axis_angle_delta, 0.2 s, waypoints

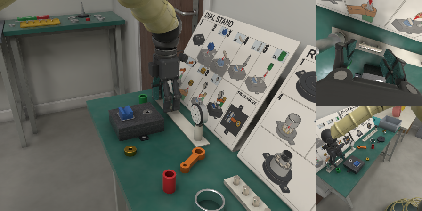R 837 -9 33, 0 0 -100, -7 -100 0, 76. Camera 450 -730 460, 39 79 -48, 89 -45 -1

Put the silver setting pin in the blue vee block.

position: 0.0 0.0 -0.4; rotation: 0.23 -0.88 -0.42 0.1
